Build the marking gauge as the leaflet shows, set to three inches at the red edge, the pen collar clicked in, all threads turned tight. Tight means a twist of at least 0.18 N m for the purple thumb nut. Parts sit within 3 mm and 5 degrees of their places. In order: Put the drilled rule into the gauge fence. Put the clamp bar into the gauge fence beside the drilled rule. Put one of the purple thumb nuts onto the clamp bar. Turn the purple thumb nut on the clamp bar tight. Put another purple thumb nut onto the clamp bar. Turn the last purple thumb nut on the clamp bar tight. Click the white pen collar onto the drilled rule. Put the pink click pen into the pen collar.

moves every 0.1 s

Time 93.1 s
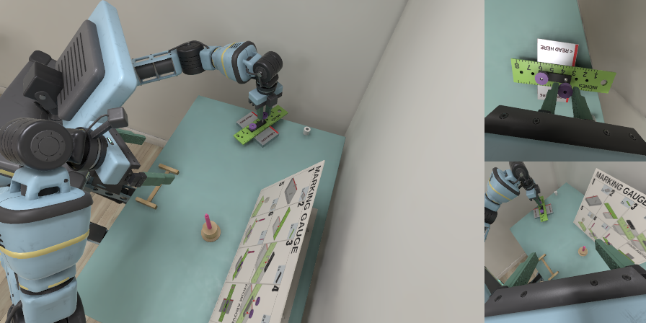C557 R459622332551576540561500421110e422637260 L522699433500600500581500559026e458664470

L499503501
L499505502500498501500
L499506502500497501500
L499506502500497500500
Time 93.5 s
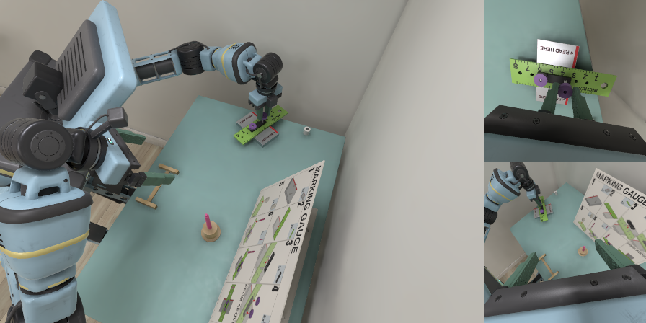C557 R459622332551576540561500421110e422637260 L522701434499600500579500562026e458665470

L498505502
L499504501500499500500
L499504500500499500500
L500505500500499500500
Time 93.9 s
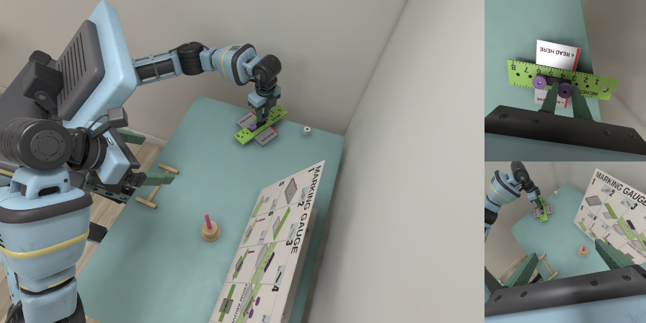C557 R459622332551576540561500421110e422637260 L521703434500600500577500563026e457666472

L500505501
L500505501
L500505500
L500505500
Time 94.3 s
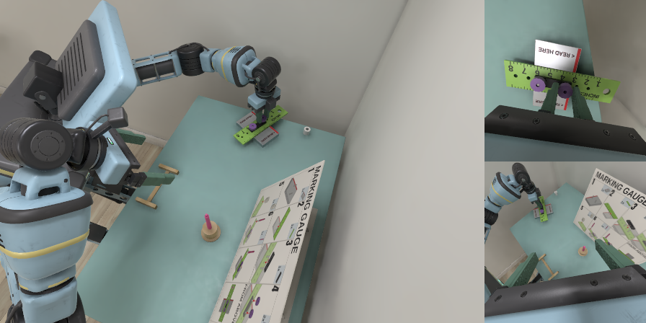C557 R459622332551576540561500421110e422637260 L521705435500600500577500564026e457667472

hold
hold
L500501500500524500500
L500501500500548500500
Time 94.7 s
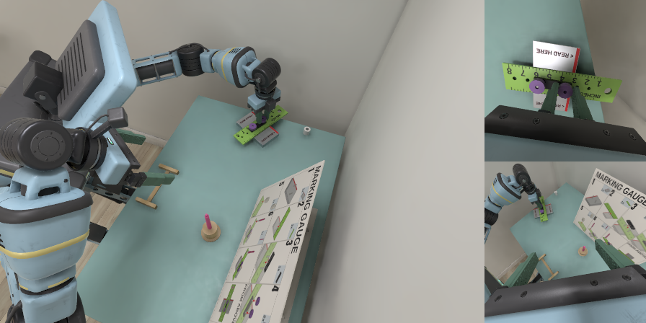C557 R459622332551576540561500421110e422637260 L521706435500600500585500552026e457667472

L500502500500557500500
L500502500500557500500e500496501
L500502500500557500500
L500502500500558500500
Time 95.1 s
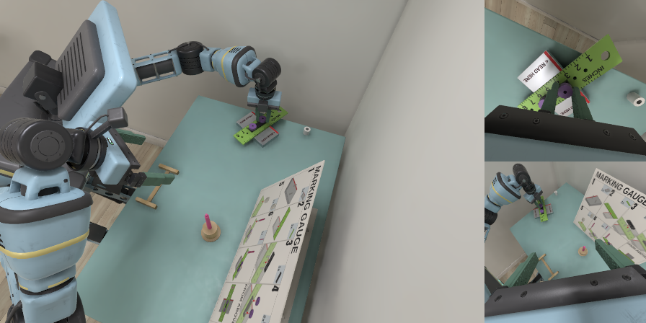C557 R459622332551576540561500421110e422637260 L521706435500600500598500481026e457666472

L500502500500558500500
L500502500500558500500
L499502500500558500500
L499502500500558500500
